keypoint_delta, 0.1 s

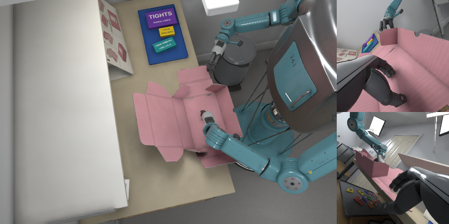R 185 1122 644, -31 67 -67, -35 -74 -58, 42, tips 15 18 125, 21 76 126, 4 76 125. L 147 1118 355, 0 100 0, 19 1 -98, 59, tips 16 -9 124, 21 -83 125, 4 -83 125. Base. Camera 1135, -2 94 35, 100 2 0

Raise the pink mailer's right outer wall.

R475511495483493494487479494t500500500i501501500m500500500 L502510497498501508500499500t499498500i500498500m500500500 B500500500
